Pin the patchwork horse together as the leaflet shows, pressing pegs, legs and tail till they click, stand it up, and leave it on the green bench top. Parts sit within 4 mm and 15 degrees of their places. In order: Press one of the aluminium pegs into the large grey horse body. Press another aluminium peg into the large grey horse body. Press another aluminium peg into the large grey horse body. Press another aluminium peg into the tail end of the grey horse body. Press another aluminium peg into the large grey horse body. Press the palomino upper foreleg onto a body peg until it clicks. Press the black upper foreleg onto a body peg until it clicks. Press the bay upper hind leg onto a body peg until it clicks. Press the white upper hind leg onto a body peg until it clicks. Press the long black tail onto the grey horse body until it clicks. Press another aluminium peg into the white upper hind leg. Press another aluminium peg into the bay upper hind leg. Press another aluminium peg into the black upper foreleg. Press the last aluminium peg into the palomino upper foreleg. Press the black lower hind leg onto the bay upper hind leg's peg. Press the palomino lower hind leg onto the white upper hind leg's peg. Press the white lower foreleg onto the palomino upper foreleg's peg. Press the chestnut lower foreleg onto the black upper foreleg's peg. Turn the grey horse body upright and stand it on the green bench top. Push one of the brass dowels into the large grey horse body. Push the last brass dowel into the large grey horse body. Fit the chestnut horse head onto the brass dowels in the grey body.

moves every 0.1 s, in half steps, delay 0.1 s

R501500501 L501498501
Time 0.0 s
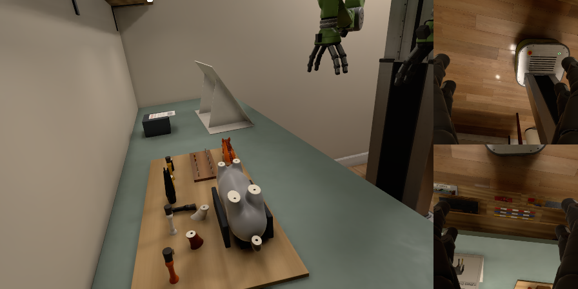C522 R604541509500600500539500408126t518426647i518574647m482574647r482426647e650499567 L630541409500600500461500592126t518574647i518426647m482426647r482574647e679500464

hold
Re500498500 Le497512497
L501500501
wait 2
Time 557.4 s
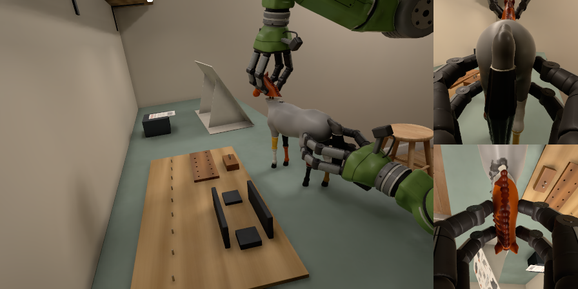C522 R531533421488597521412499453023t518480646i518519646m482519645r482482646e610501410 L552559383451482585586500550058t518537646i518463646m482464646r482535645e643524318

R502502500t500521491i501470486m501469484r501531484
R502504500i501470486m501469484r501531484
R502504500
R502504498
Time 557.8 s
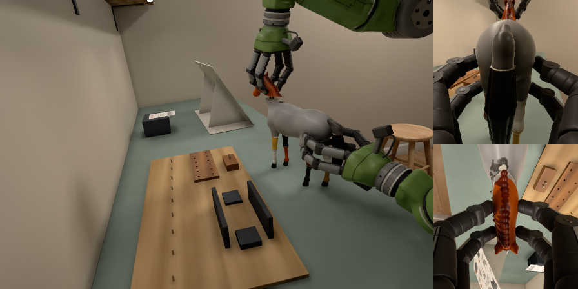C522 R531533421488597521412499453023t518480646i518519646m482519645r482482646e610501410 L552559383451482585586500550058t518537646i518463646m482464646r482535645e643524318

R502502500
R506500502
R506502504
R504500502
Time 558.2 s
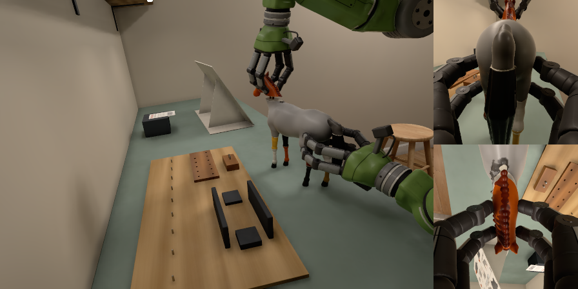C522 R532533422488597521412499453023t518480646i518519646m482519645r482482646e611501410 L552559383451482585587500550058t518537646i518463646m482464646r482535645e643524318

R504498500
R504500500
R506498500
R506496500
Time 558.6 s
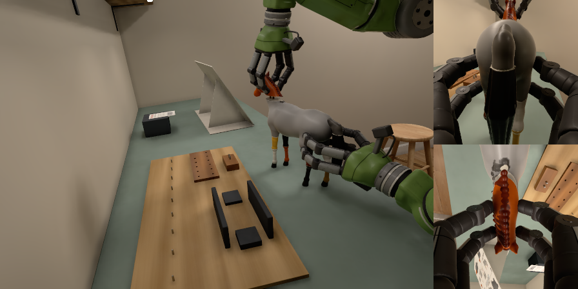C522 R532533422488597521412499453023t518480646i518519646m482519645r482482646e611501410 L552559383451482585587500550058t518537646i518463646m482464646r482535645e643524318

R504500500
R502504500
R502506500 Lt500472493
hold
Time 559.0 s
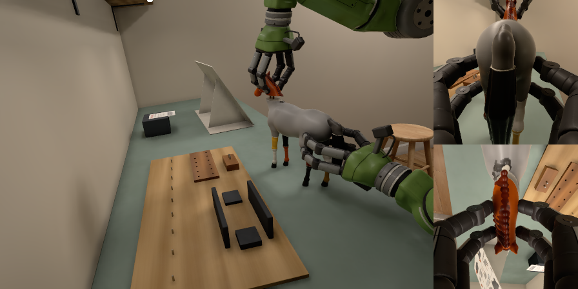C522 R532533422488597521412499453023t518480646i518520646m482519645r482482646e611501410 L552559383451482585587500550058t518537646i518463646m482464646r482535645e643524318

R502504500
R504502498
R504500498
R504500498
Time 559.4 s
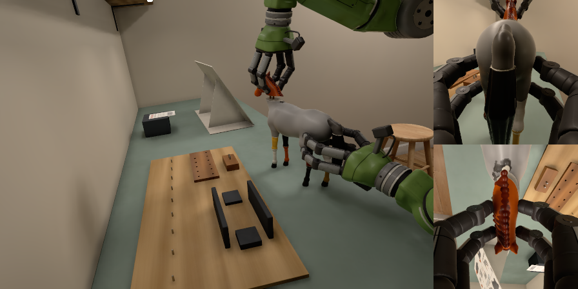C522 R533533422488597521412499453023t518480646i518520646m482519645r482482646e611501410 L552559383451482585587500550058t519537646i518463646m482464646r482535645e643524318

R504498496
R506500496
R504502500
hold
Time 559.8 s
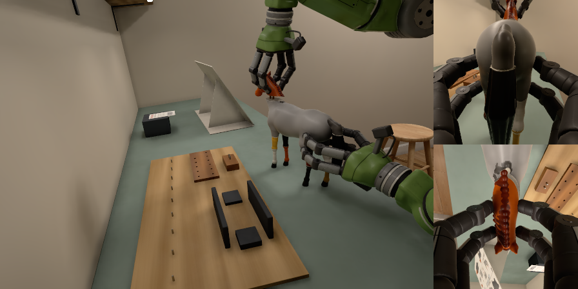C522 R533533421488597521412499453023t518480646i518519646m482519645r482482646e612501410 L552559383451482585587500550058t519537646i518463646m482464646r482535645e643524318

R502504500
hold
R502504500
R502502500
R502500498
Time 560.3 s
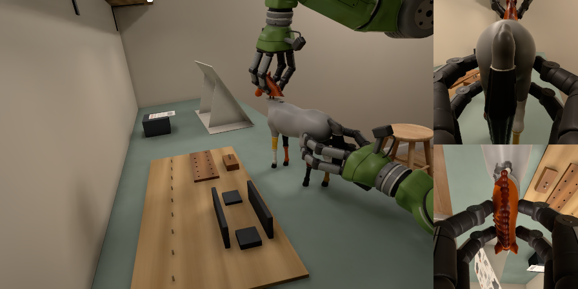C522 R533533421488597521412499453023t518480646i518520646m482519645r482482646e612501410 L552559383451482585587500550058t519537646i518463646m482464646r482535645e643524318

hold
R502500496
R502498496
R502500498
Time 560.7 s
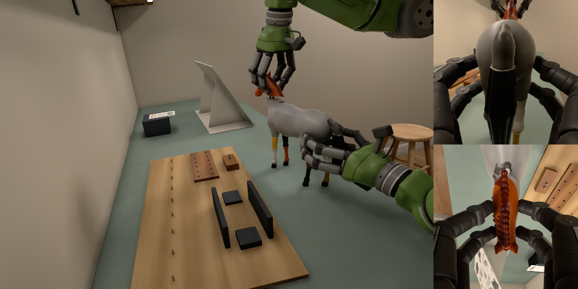C522 R533533421488597521412499453023t518480646i518519646m482519645r482482646e612501410 L552559383451482585586500550058t519537646i518463646m482464646r482535645e643524318

R502502500
R504504500
R502504500
hold
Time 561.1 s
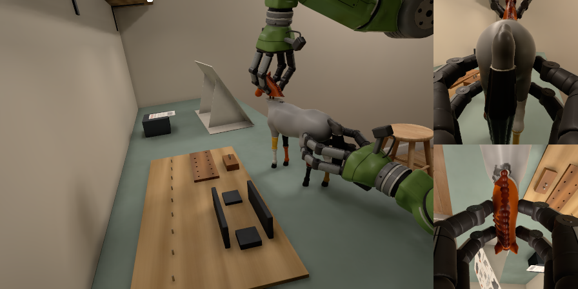C522 R533533421488597521412499453023t518480646i518520646m482519645r482482646e612501410 L552559383451482585586500550058t519537646i518463646m482464646r482535645e643524318

R502500500
R502500498
R500500498
R498498498
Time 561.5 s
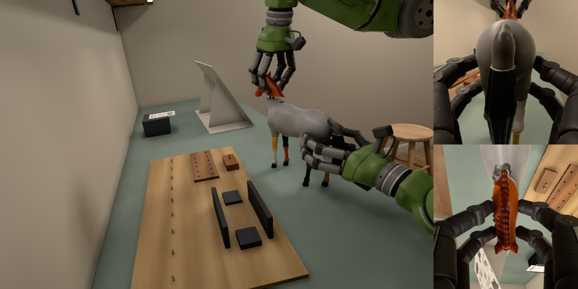C522 R533533420488597521412499453023t518480646i518519646m482519645r482482646e612501410 L552559383451482585586500550058t519537646i518463646m482464646r482535645e643524318

R498498498
R500500498
R504502500
R504504500
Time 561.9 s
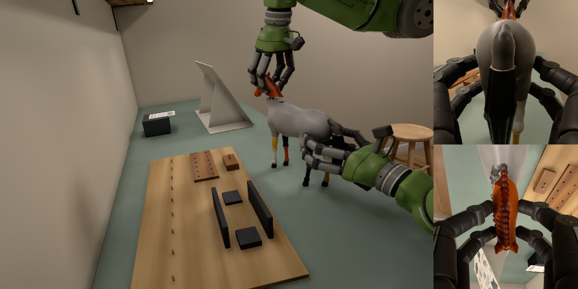C522 R532533420488597521412499453023t518480646i518519646m482519645r482482646e611501410 L552559383451482585587500550058t519537646i518463646m482464646r482535645e643524318

hold
R504504500
R502502500
R500500500
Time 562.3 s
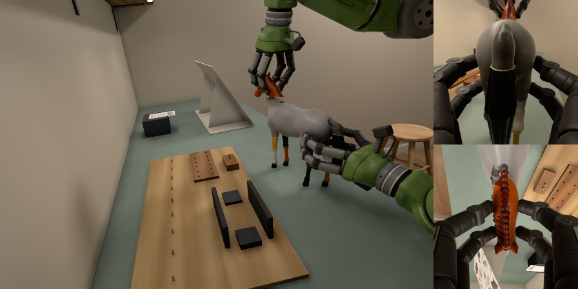C522 R532533420488597521412499453023t518480646i518520646m482519645r482482646e611501410 L552559383451482585586500550058t519537646i518463646m482464646r482535645e643524318

R498500500
hold
R500498502
R500500502
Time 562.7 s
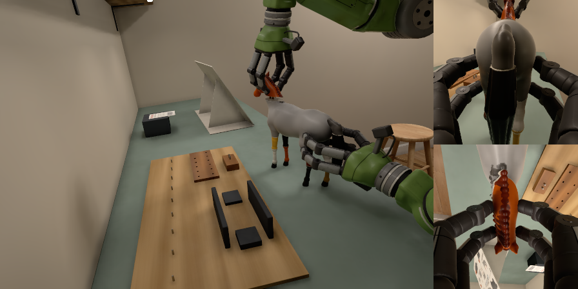C522 R532533420488597521412499453023t518480646i518519646m482519645r482482646e611501410 L552559383451482585586500550058t519537646i518463646m482464646r482535645e643524318

R502502500
R504504498
R504504500
hold
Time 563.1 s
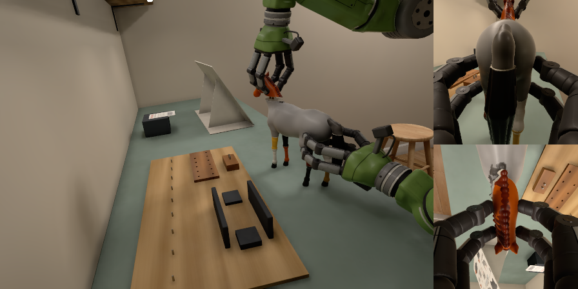C522 R532533420488597521412499453023t518480646i518520646m482519645r482482646e610501410 L552559383451482585586500550058t519537646i518463646m482464646r482535645e643524318

R502502500
R500500502
hold
R500498502
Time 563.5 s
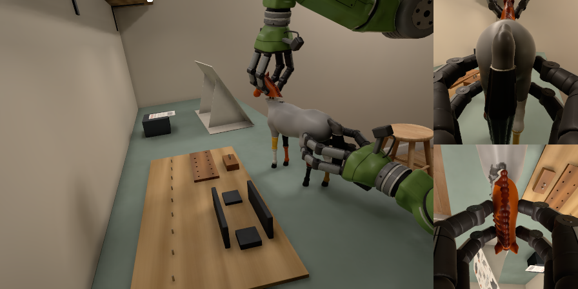C522 R531533420488597521412499453023t518480646i518519646m482519645r482482646e610501410 L552559383451482585586500550058t519537646i518463646m482464646r482535645e643524318

R500498504
hold
R500496502
R502496502i501469485m501470485
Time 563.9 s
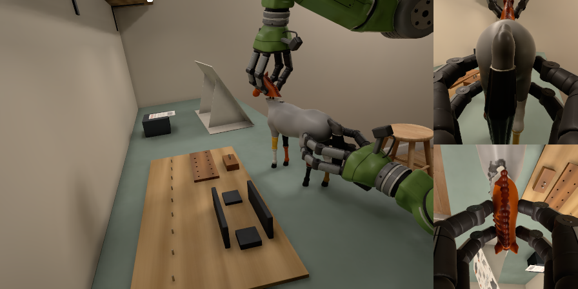C522 R531533421488597521412499453023t518480646i518519646m482519645r482482646e610501410 L552559383451482585587500550058t519537646i518463646m482464646r482535645e643524318

R502500502
R502504500
R502506500
hold
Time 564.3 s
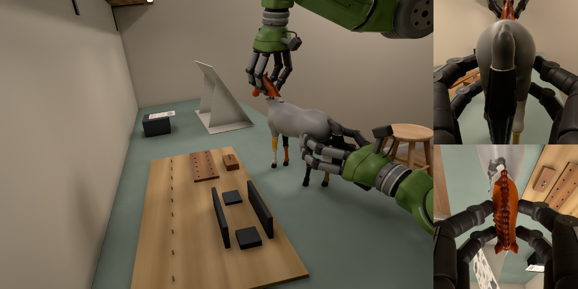C522 R531533421488597521412499453023t518480646i518519646m482519645r482482646e610501410 L552559383451482585587500550058t519537646i518463646m482464646r482535645e643524318

R504504498
hold
R504502502
hold
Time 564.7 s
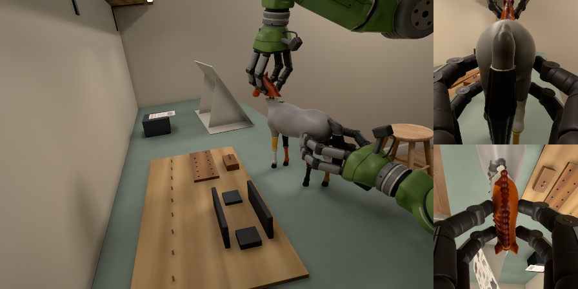C522 R531533421488597521412499453023t518480646i518519646m482519645r482482646e610501410 L552559383451482585586500550058t519537646i518463646m482464646r482535645e643524318

R504500502
R506498502
R504500502
R504498502
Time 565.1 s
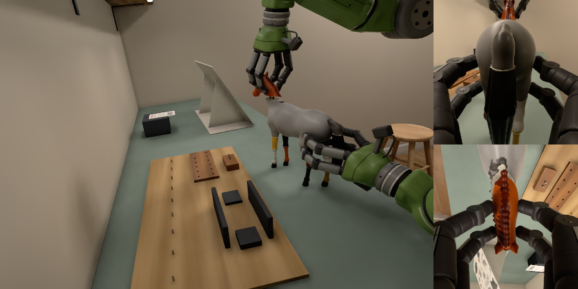C522 R531533422488597520412499453023t518480646i518519646m482519645r482482646e610501410 L552559383451482585587500550058t519537646i518463646m482464646r482535645e643524318

R504498502
R504500502
R502502500
R502504500
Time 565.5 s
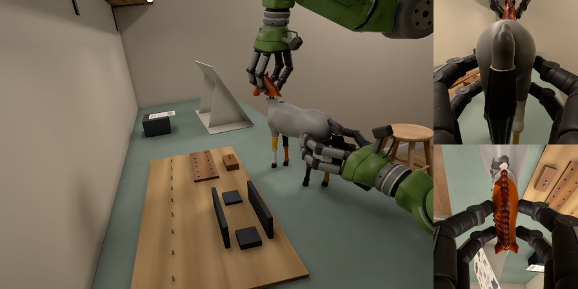C522 R532533422488597521412499453023t518480646i518519646m482519645r482482646e610501410 L552559383451482585587500550058t519537646i518463647m482464646r482535645e643524318

R502506498 Li501543487m501543483r501457481
R504504498 Li501543487m501543483r501457481
Li501543487m501543483r501457481
R504502500 Li501543486m501543482
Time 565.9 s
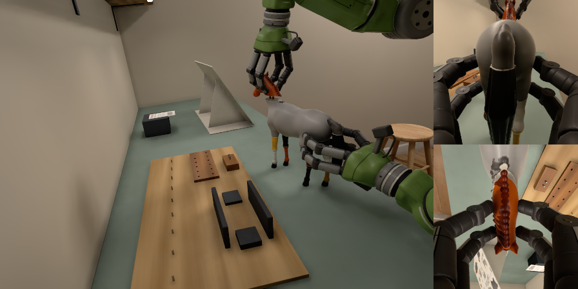C522 R532533422488597521412499453023t518480646i518519646m482519645r482482646e610501410 L552559383451482585586500550058t519537646i518463647m482464646r482535645e643524318

Li501543486m501543482
R502502500 Li501543487m501543483r501457481
Li501543487m501543483r501457481
Li501543487m501543483r501457481
Li501543486m501543482r501457480
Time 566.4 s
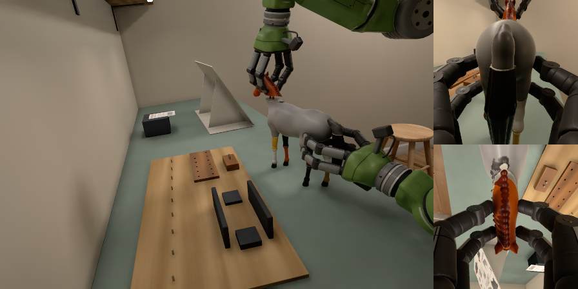C522 R532533422488597521412499453023t518480646i518519646m482519645r482482646e610501410 L552559383451482585586500550058t519537646i518463647m482464646r482535645e643524318

R502500500 Li501543486m501543482r501457480
R502496500 Li501543486m501543482r501457480
R502494500 Li501543487m501543483r501457481
R502494498 Li501543487m501543483r501457481
R498496498 Li501543486m501543482r501457481
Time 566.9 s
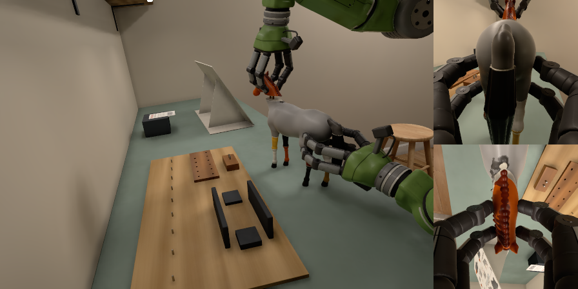C522 R531533422488597521412499453023t518480646i518519646m482519645r482482646e610501410 L552559383451482585587500550058t519537646i518463647m482464646r482535645e643524318

R494498496500498500500 Li501543486m501543482r501457481
R488498495 Li501543486m501543482r501457480
R483498493500498500500 Li501543486m501543482r501457480
R479498490 Li501543486m501543482r501457480
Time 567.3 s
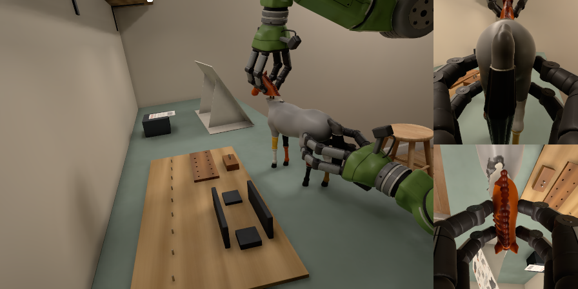C522 R529532421488597521412499452023t518480646i518519646m482519645r482482646e607501410 L552559383451482585587500550058t519537646i518463647m482464646r482535645e643524318

R479496490500498500500 Li501543486m501543482r501457481
R483498493 Li501543486m501543482r501457481
R488498495 Li501543486m501543482r501457480
R494498498 Li501543486m501543482r501457480
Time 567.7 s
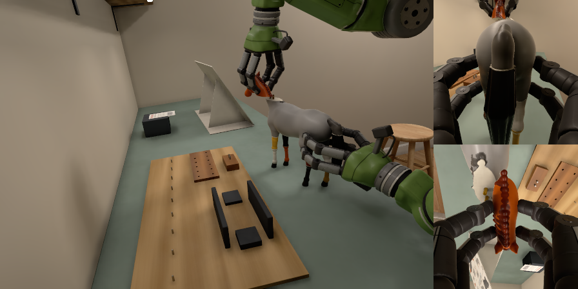C522 R525532419488597521412500452023t518480646i518519646m482519645r482482646e604500410 L552559383451482585587500550058t519537646i518463647m482464646r482535645e643524318

R498498498 Li501543486m501543482r501457480
Li501543486m501543482r501457481
Li502543486m501543482r501457481
Li502543486m501543482r501457480
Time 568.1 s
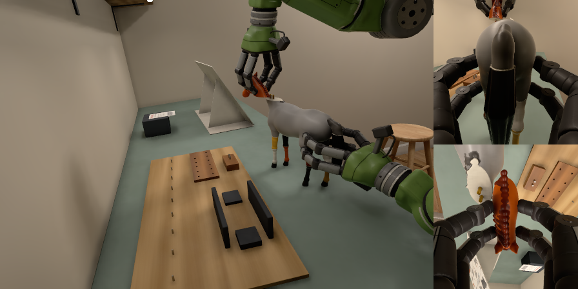C522 R524532419488597520413500452023t518480646i518519646m482519645r482482646e603500409 L552559383451482585587500550058t519537646i518463647m482464646r482535645e643524318

Li502543486m501543482r501457480
R506498500 Li502543486m501543482r501457480
R510498503 Li502543486m501543483r501457481
R518498503498502500500 Li502543486m501543483r501457481
R524498506 Li502543486m501543483r501457481
R526498506498502500500 Li502543486m501543482r501457480
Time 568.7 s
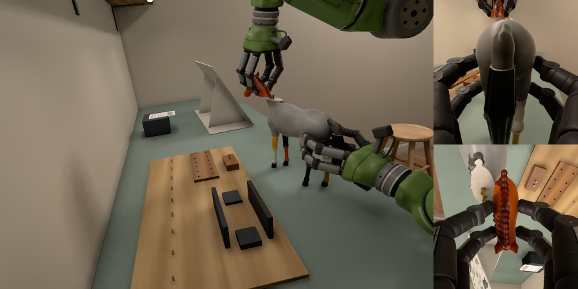C522 R525532419488597520412499452023t518480646i518519646m482519645r482482646e604500410 L552559383451482585587500550058t519537646i518463647m482464646r482535645e643524318

R528498506498504500500 Li502543486m502543482r501457480
R524498506 Li502543486m502543482r501457480
R518498503 Li502543486m502543483r501457481
R512500503 Li502543486m502543483r501457481
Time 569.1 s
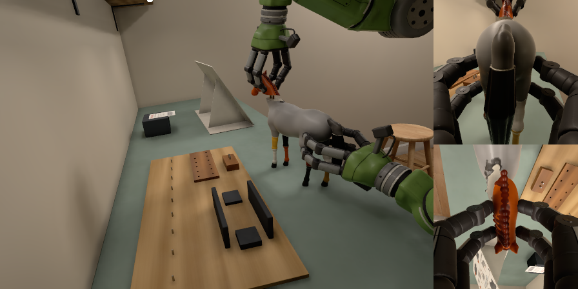C522 R530532421489598519411499454023t518480646i518519646m482519645r482482646e609501410 L552559383451482585587500550058t519537646i518463647m482464646r482535645e643524318

R508498503 Li502543486m502543483r501457481
R506500500498502498500 Li502543486m502543482r501457480
Li502543486m502543482r501457480
R502502500500500500500 Li502543486m502543483r501457481
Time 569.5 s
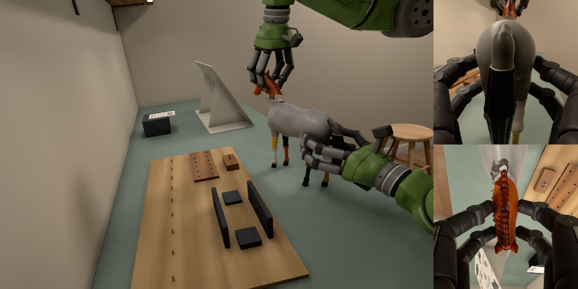C522 R532532421489598518411499454023t518480646i518519646m482519645r482482646e610500410 L552559383451482585587500550058t519537646i518463647m482464646r482535645e643524318

Li502543486m502543483r501457481
Li502543486m502543483r501457481
Li502543486m502543483r501457481
Li502543486m502543483r501457481
Li502543486m502543483r501457481
Li502543486m502543483r501457481
Li502543486m502543483r501457481
R502500498 Li502543486m502543483r501457481
Li502543486m502543483r501457481
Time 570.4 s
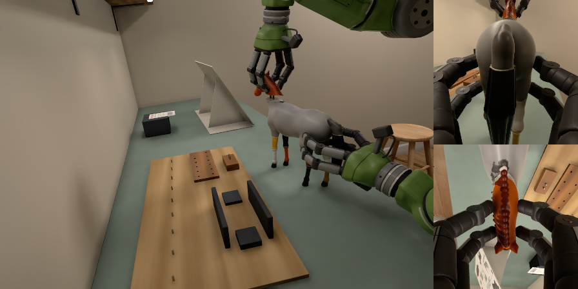C522 R532533421490598518411499454023t518480646i518519646m482519645r482482646e610501410 L552559383451482585587500550058t519537646i518463647m482464646r482535645e643524318

R502502498 Li502543486m502543483r501457481
Li502543486m502543483r501457481
Li502543486m502543483r501457481
R502500500 Li502543486m502543483r501457481
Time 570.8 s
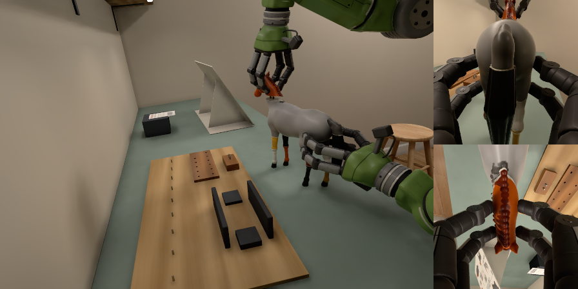C522 R532533421490598518411499454023t518480646i518519646m482519645r482482646e610501410 L552559383451482585587500550058t519537646i518463647m482464646r482535645e643524318

Li502543486m502543483r501457481
R504502500 Li502543486m502543483r501457481
Li502543486m502543483r501457481
R502504500 Li502543486m502543483r501457481
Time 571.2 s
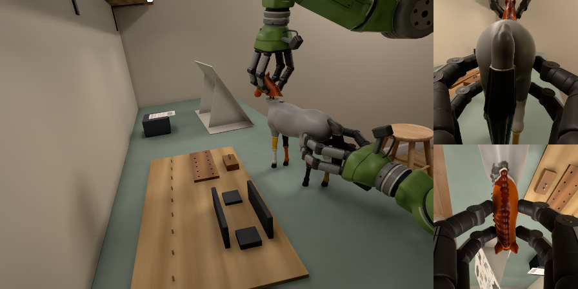C522 R532533421489598518411499454023t518480646i518519646m482519645r482482646e610501410 L552559383451482585587500550058t519537646i518463647m482464646r482535645e643524318

Li502543486m502543483r501457481
Li502543486m502543483r501457481
Li502543486m502543483r501457481
Li502543486m502543483r501457481
Li502543486m502543483r501457481
Li502543486m502543483r501457481
Li502543486m502543483r501457481
Li502543486m502543483r501457481
Li502543486m502543483r501457481
R504504502 Li502543486m502543483r501457481
